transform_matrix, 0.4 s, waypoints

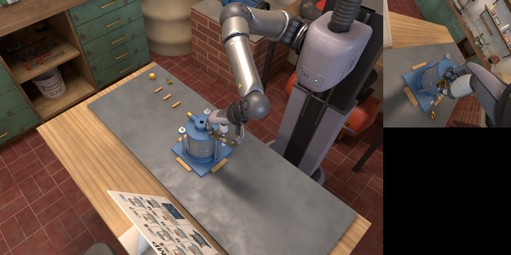R 525 -67 1034, 0 0 -100, 25 -97 1, 7, tips 12 28 104, 21 47 105, 5 49 104, -9 36 47. Base. Camera 937 292 1755, -41 -47 -78, -73 68 -3
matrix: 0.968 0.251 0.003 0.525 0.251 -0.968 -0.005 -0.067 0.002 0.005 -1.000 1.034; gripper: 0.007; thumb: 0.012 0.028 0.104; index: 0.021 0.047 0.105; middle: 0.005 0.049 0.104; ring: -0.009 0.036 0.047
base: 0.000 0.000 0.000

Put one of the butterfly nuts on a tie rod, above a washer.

matrix: 0.967 0.256 0.002 0.524 0.256 -0.967 -0.005 -0.068 0.001 0.005 -1.000 1.034; gripper: 0.014; thumb: 0.012 0.024 0.104; index: 0.021 0.050 0.105; middle: 0.005 0.053 0.105; ring: -0.008 0.036 0.047
